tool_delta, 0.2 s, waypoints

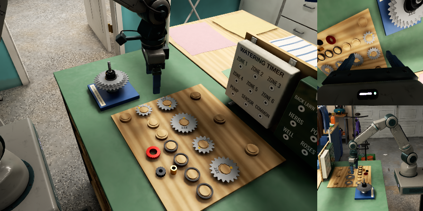R -12 460 628, 0 100 0, -22 0 98, 95. Base. Camera 1461, 1 67 74, 100 -1 0

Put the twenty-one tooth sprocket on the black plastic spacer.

R461461511500500541500 B500500500
